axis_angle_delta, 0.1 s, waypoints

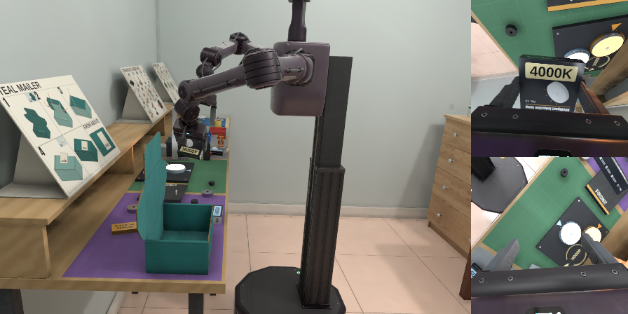R 421 -83 219, 0 35 -94, 66 71 26, 102. L 443 139 161, -1 -65 -76, 97 -18 14, 88. Base. Camera 286 1475 504, -1 -96 -28, -100 0 3

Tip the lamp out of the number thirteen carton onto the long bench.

right position: 0.6 2.5 1.2; rotation: 0.16 -0.37 0.91 23.0
left position: 0.9 2.0 1.0; rotation: -0.49 0.59 0.64 13.3; gripper: 8.4
base: 0.0 0.0 0.0
